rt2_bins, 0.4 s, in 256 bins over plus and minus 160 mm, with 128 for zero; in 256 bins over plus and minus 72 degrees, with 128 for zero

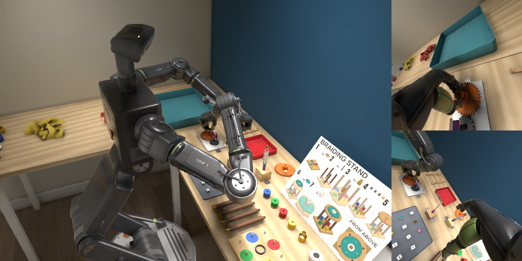R 386 -179 279, 1 0 -100, 90 44 1, 96, tips 15 -12 123, 23 106 124, 6 106 125, -10 40 66, -21 39 60. L 455 181 66, -1 0 -100, 37 -93 0, 16, tips 13 -30 124, 24 -62 125, 7 -61 124, -10 -41 57, -21 -41 52. Base. Camera -183 -1013 983, 35 75 -57, 90 -43 -1

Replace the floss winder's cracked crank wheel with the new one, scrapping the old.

0 128 128 128 128 128 128 0 128 128 128 128 128 128 128 128 128 128 128 128 128 128 128 128 127 128 129 128 218 252 129 129 128 128 128 128 127 128 127 128 127 128 128 128 128 128 128 128
